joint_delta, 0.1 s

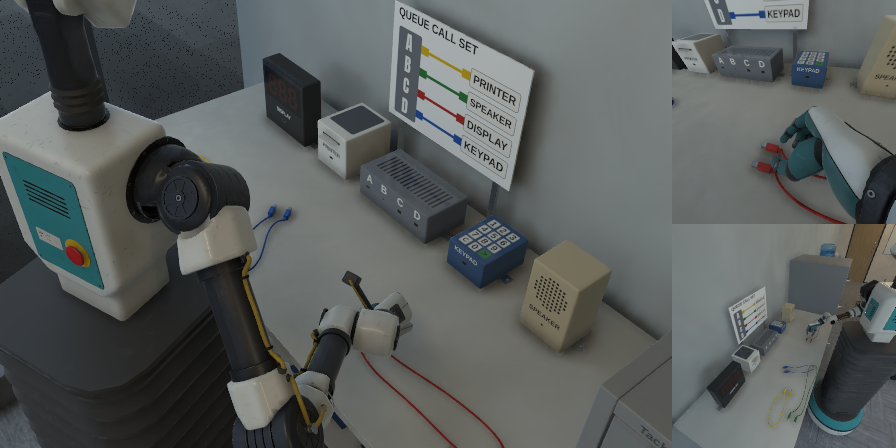R joints -36 38 118 33 -25 50, 324 -288 51, 23 58 -78, 93 -36 1, 15, tips 15 25 125, 15 67 125, 6 44 74, -10 40 66, -21 39 60. Torso joints 408. Base. Camera -533 -728 1119, 65 40 -65, 52 -85 0

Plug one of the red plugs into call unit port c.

R565432463535450410498t500502500i500499500m500500501r500500501l500499501 B500500500
